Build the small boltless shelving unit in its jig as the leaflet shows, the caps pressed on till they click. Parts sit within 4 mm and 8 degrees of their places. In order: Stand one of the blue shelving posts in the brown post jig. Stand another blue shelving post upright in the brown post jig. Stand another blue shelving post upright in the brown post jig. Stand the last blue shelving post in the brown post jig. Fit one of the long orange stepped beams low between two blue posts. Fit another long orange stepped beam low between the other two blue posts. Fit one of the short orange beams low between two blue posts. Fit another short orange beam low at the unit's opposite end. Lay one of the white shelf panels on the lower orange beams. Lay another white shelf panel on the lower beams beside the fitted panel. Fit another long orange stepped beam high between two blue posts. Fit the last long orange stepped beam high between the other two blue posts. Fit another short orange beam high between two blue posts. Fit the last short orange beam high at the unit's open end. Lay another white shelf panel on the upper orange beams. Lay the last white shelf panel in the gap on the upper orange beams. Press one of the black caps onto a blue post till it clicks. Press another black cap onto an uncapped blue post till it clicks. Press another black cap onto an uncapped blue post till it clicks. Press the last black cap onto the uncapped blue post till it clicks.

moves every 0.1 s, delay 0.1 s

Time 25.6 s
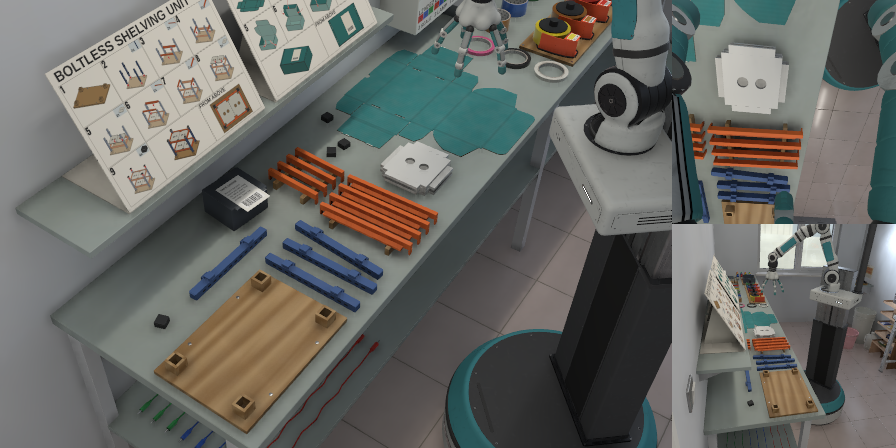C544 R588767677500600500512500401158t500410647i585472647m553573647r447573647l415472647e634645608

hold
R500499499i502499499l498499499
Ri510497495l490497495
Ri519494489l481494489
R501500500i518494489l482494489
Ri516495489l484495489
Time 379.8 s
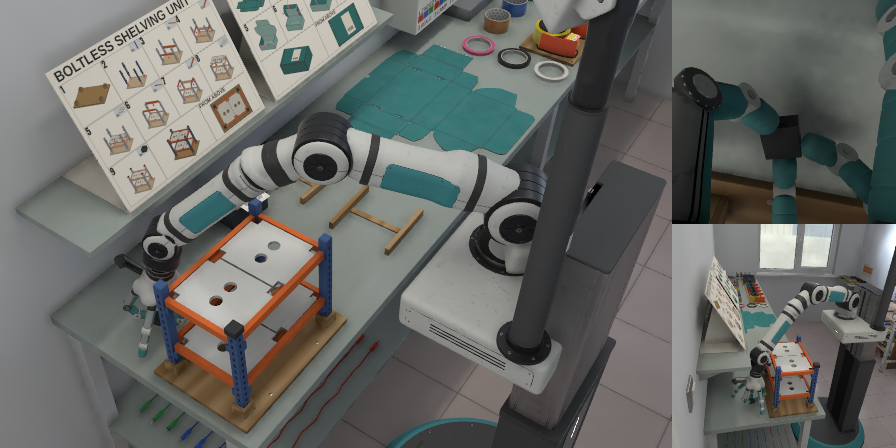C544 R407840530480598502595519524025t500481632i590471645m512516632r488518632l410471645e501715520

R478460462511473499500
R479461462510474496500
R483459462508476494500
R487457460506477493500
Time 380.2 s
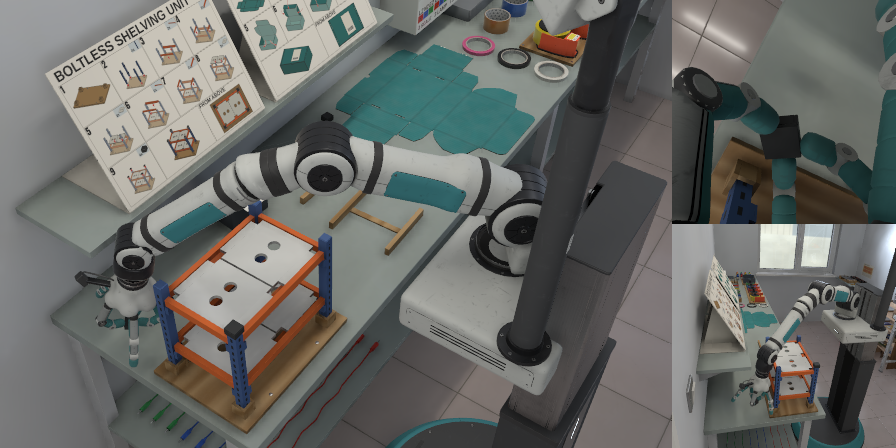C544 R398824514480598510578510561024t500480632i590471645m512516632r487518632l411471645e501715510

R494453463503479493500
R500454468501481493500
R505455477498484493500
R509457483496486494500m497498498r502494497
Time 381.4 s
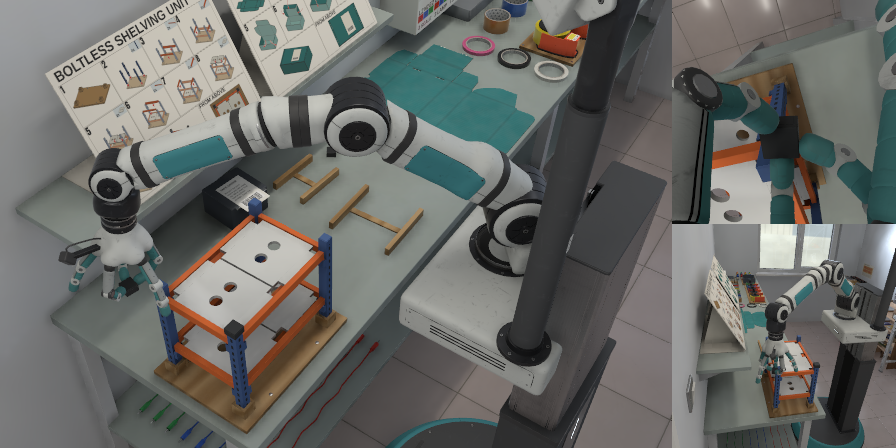C544 R414776501493599486523515596024t500480632i590471645m511515632r486517632l411471645e518683513

R524505512494492502500
R512516506497496501500
R504514501t500503498i499500500m499499499r504496496
Rt500502499m500499500r504496497
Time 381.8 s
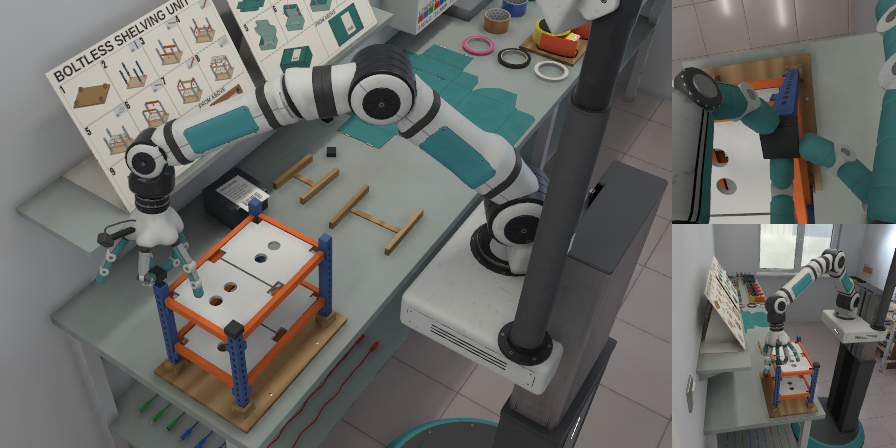C544 R422778504492597478513523597024t500480632i590471645m511515632r486517632l411471645e522679516

Ri501500499
R502498501l499500500
Rm499500499
hold
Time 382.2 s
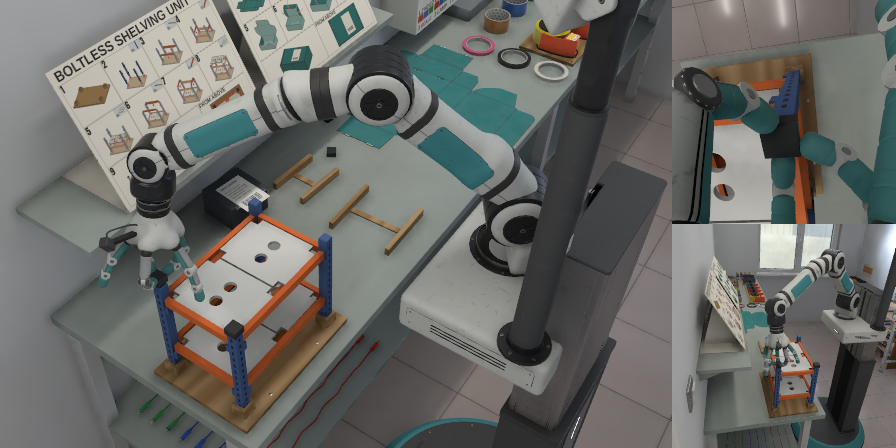C544 R422780505492597478513523597024t500480632i590471645m512515633r487517632l410471645e522679516

R502500500503500499500
R503502500509499499500
R503502499510499499500
R502502499
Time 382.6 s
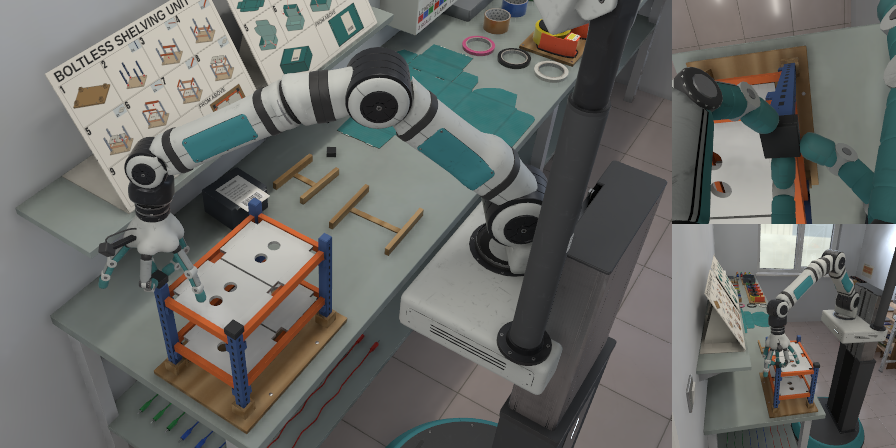C544 R422781505493599487512513598024t500480632i590471644m512515632r487517632l410471645e521680514

R502502500
R502504501
R502504501
R502505500
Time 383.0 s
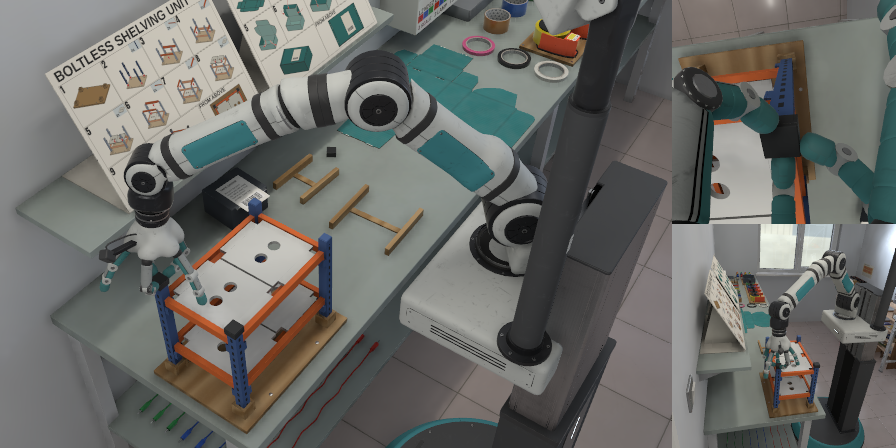C544 R422783505493599488512513598024t500480632i590471644m512515632r487517632l410471645e521680513

R502505500
R502505500
R501504500
R501503500
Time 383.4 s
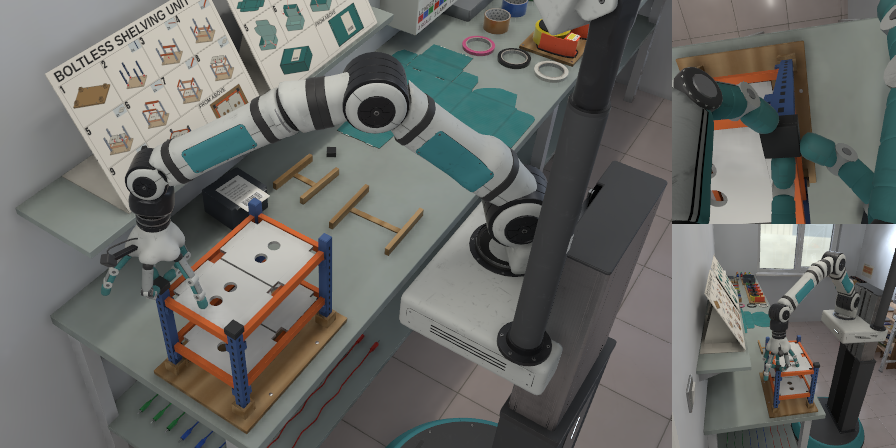C544 R422785505494599488512513598024t500480632i590471644m512515632r487517632l410471645e520681513

R502503501t500503498r503495497
Rt500504498r503495497l501500500
Rt500505497i499500500m499499500
R501502500
hold
R502501500t500503499r502497499
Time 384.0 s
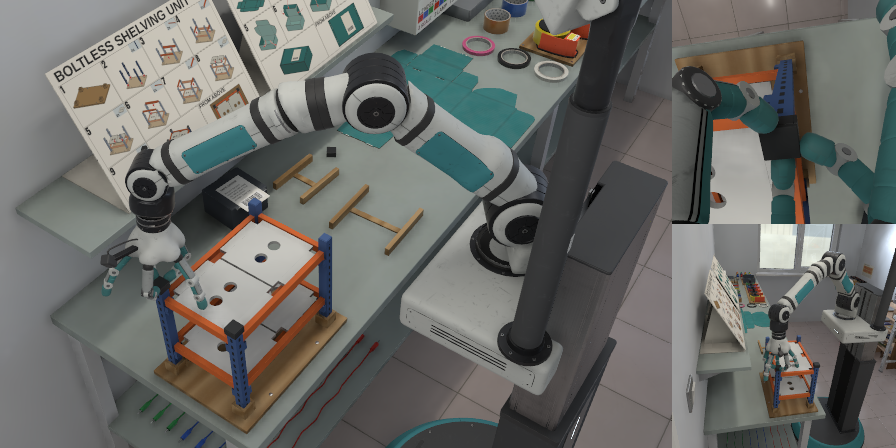C544 R422785505493599488512512598024t500480632i589471645m511515632r487517631l411471645e520681513

R502499500t500500501i501500500m500500499r500499500
R501498501t500499500m500501500r500501500
R501497501m501501500r499501500
R502496500t500498500m501502500
R502493500t500498500r499501500
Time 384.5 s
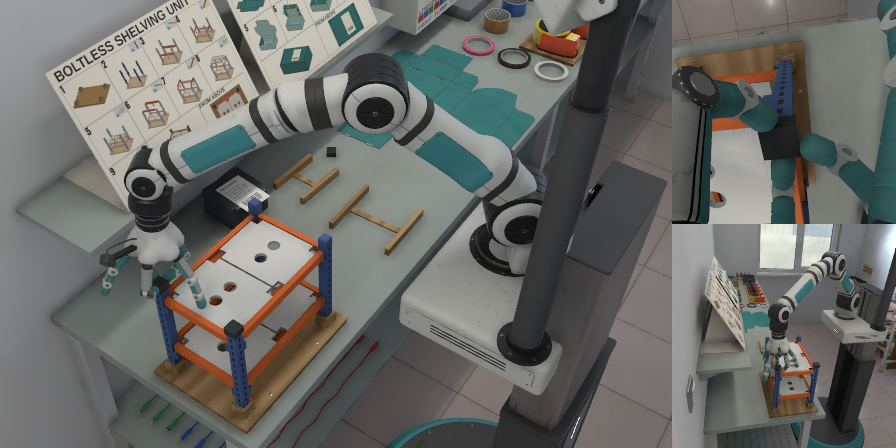C544 R422785505494599488512513598027t500478632i590471644m512516632r486518631l411471645e520681513

R502490500t500495500i501500499m503505500r497504500l498500499
R502487500t500494500i511496494m505506501r497505501l489496494
R502486500i516494490m504506501l487496492
R502486500t500497500i514495491l484494490
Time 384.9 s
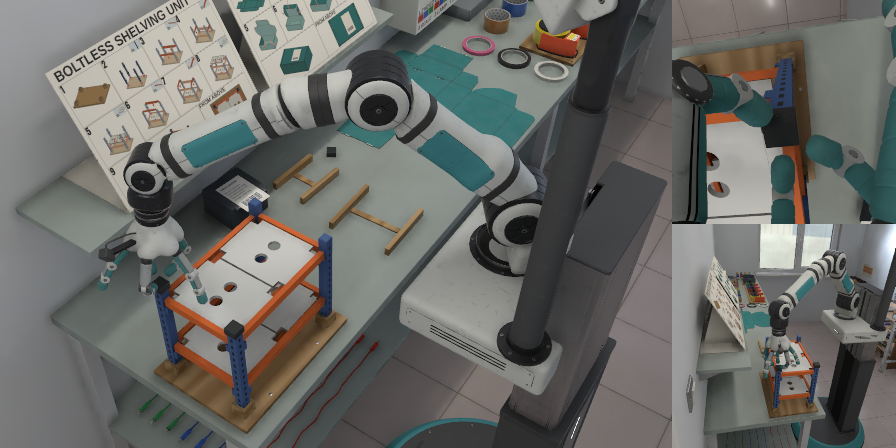C544 R422780505493599488512513598039t500472632i599468640m516521632r483522632l403469641e521680513

R501484501502500499500t500499500i511496491m500501500l486495490
R501480500506500497500i508497493l490496492
R501479499508500496500t500501500l494498495
R501482499508500496500i504499497
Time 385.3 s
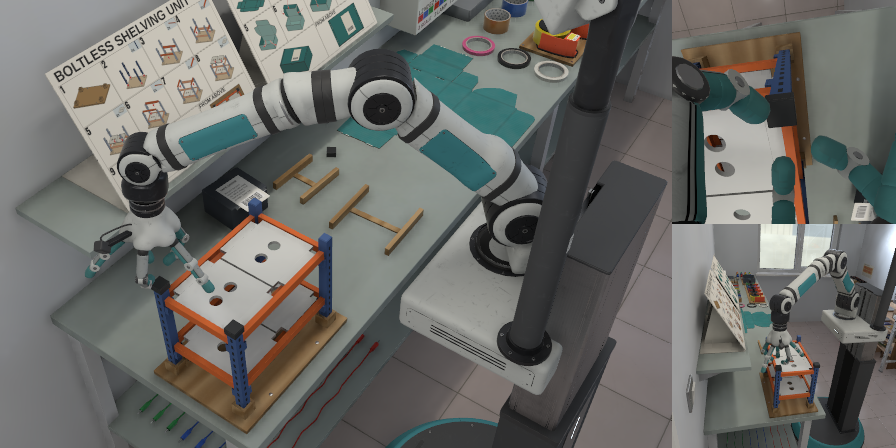C544 R422773505497600495512505599040t500471632i610464631m516523633r483523632l389464631e522679512

R501488500505500497500i502500499
R502494500502500498500
Ri501500500
hold
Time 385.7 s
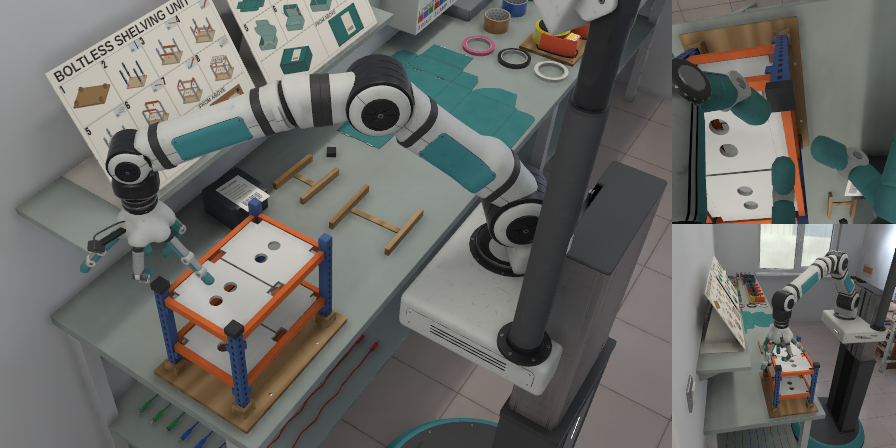C544 R422770505500600500512500599040t500472632i613464629m516523633r483523632l387463629e521680511

hold
hold
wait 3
Ri502499498 B500498500
B500491500
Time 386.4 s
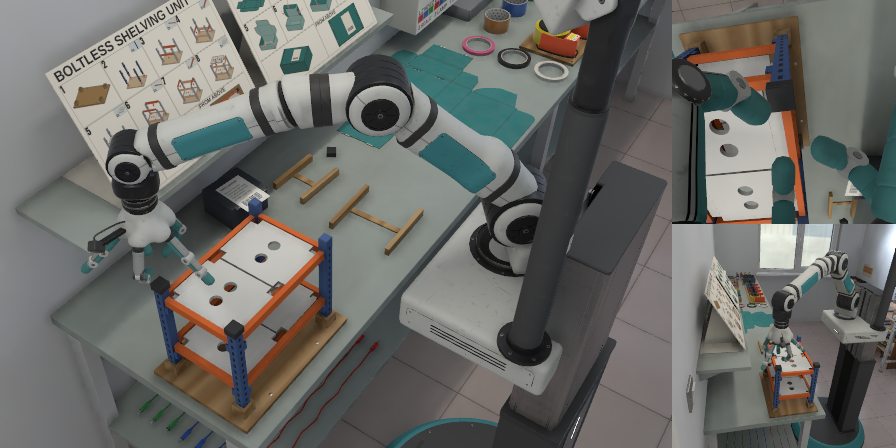C544 R422770505500600500512500599040t500472632i611464631m516523633r483523632l387463629e521680511

B500481500
Ri500500499 B501471500
B501462500
B501454500
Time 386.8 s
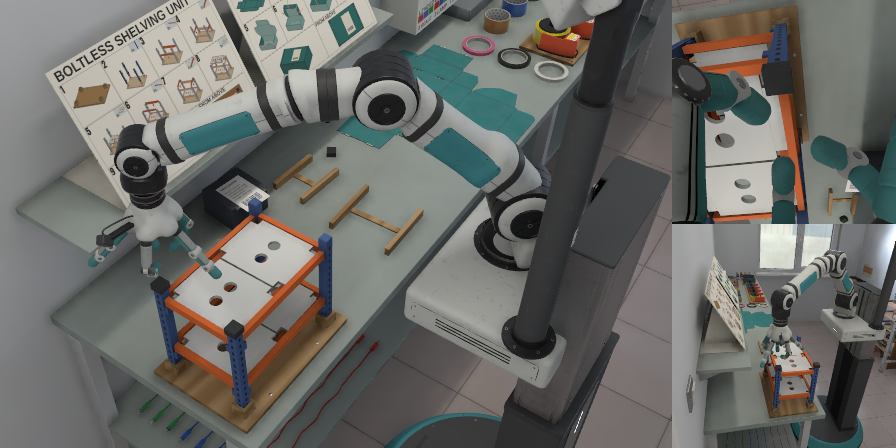C544 R427770512500600500512500599040t500472632i612464630m516523633r483523632l387463629e528680520

R502499500 B500447500
Ri500500501 B501441500
B501436500
Ri500500501 B501433500
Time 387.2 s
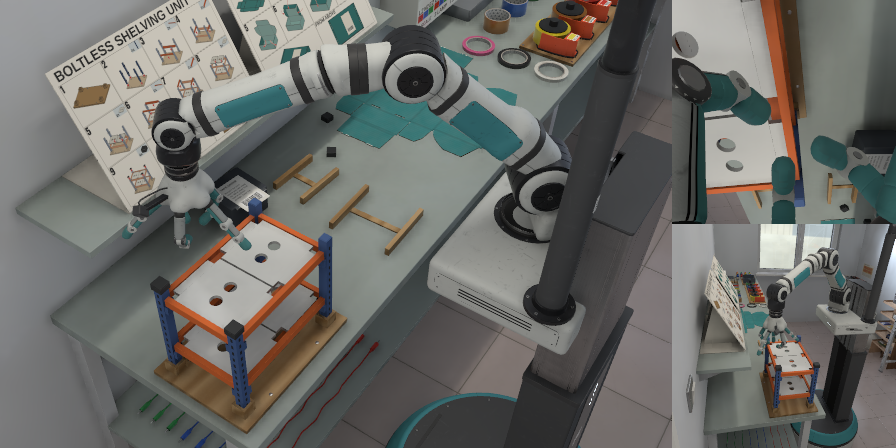C544 R439770529500600500512500599040t500472632i613463629m516523633r483523632l387463629e538680535

B501431499
B501431499
Ri501500499 B501432500
B501434500
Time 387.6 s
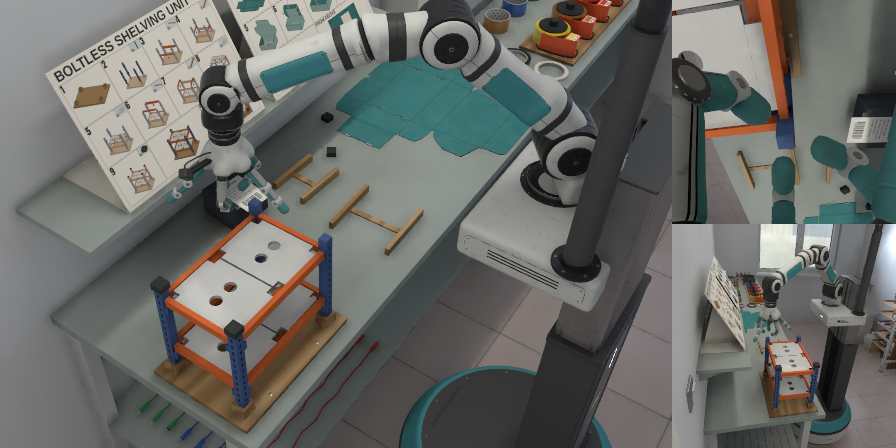C544 R456770554500600500513500599040t500472632i612464630m516523633r483523632l387463629e554680559

B501438500
B501444500
B500450500
Ri502499498 B500457500
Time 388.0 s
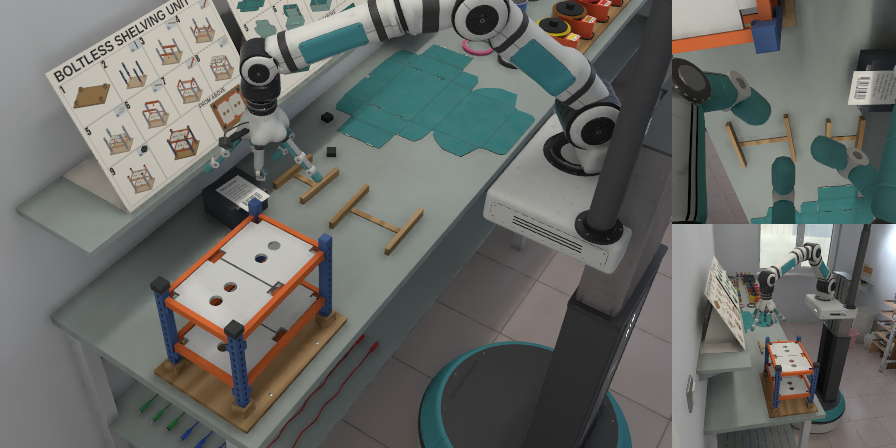C544 R472770578500600500513500599040t500472632i611464631m516523633r483523632l387463629e572680585

B500466500
B501475500
B501485500
hold
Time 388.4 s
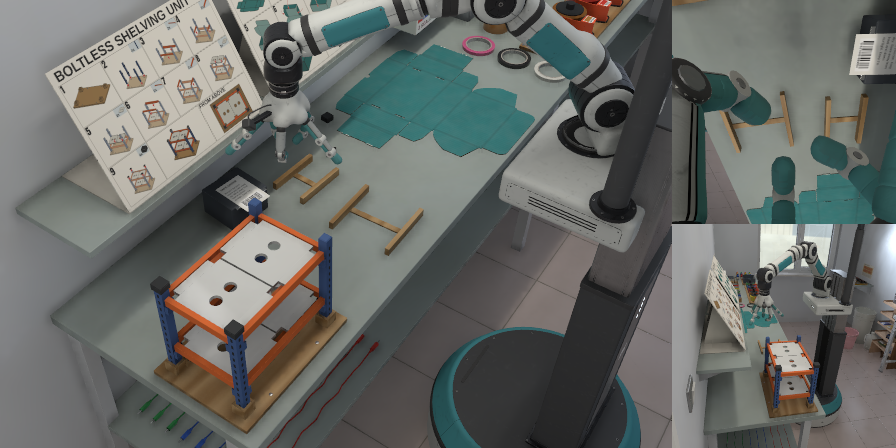C544 R480770588500600500513500599040t500472632i613463629m516523633r483523632l387463629e578680593

hold
hold
hold
hold
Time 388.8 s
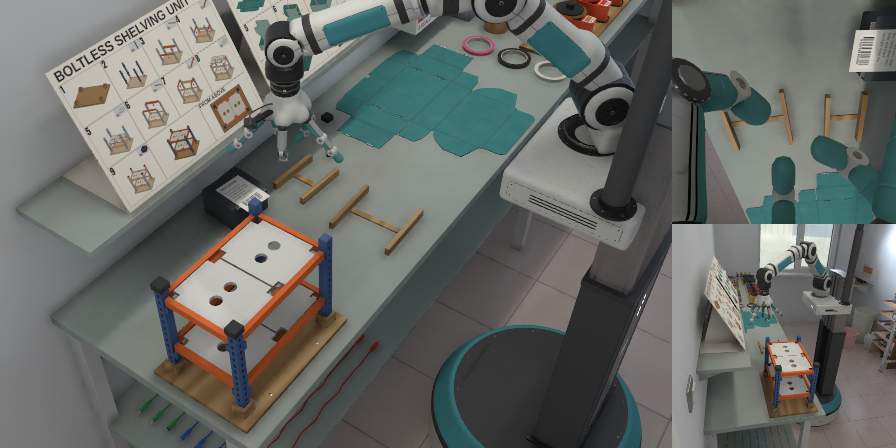C544 R480770589500600500512500599040t500472632i613463629m516523633r483523632l387463629e579680595

hold
hold
hold
R511510508500504502500
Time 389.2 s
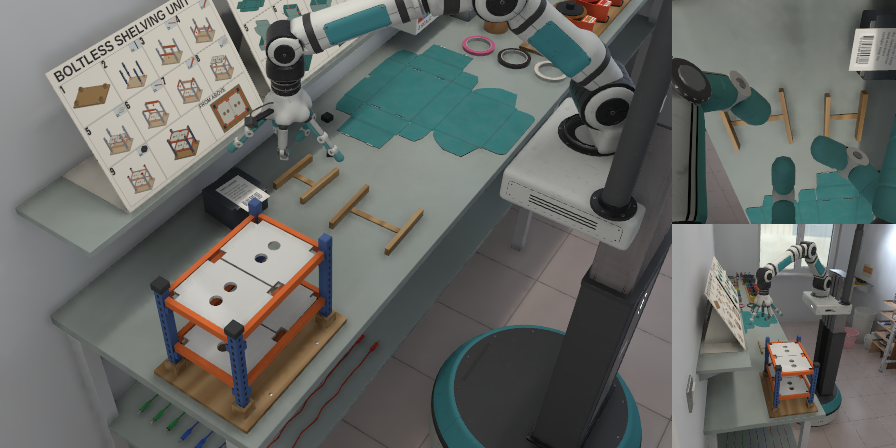C544 R480770589500600500513500599040t500472632i613463629m516523633r483523632l387463629e579680595

R521523518501510504500
R529533529501514506500
R531538535501517507500
R528541541500520507500
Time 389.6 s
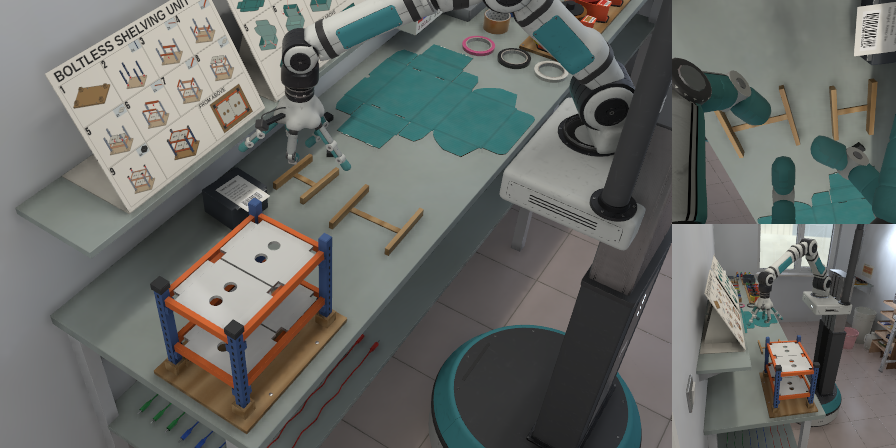C544 R487779596495600501525500597040t500472632i613463629m516523633r483523632l387463629e584675597

R523540543499521507500
R519539546498521508500
R517539548498522508500
R516538550497522508500
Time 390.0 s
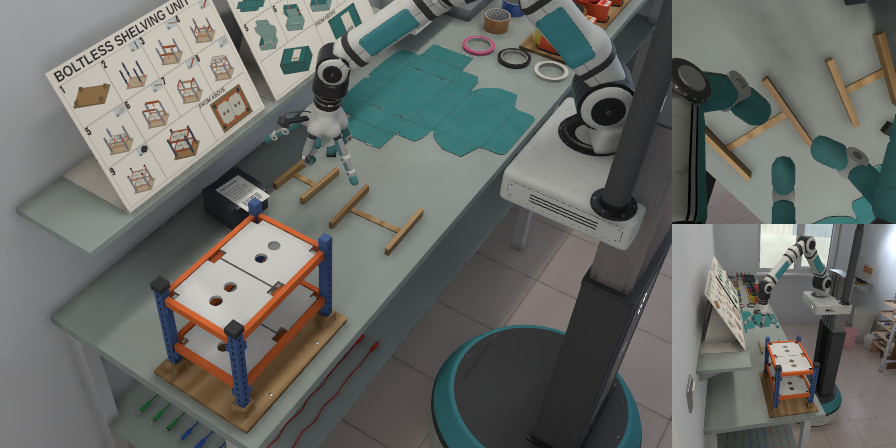C544 R496797615485599502553506585040t500472632i613463629m516523633r483523632l387463629e587673604

R515538550496522508500
R513537550496522507500
R511537551495522507500
R510536552494522507500
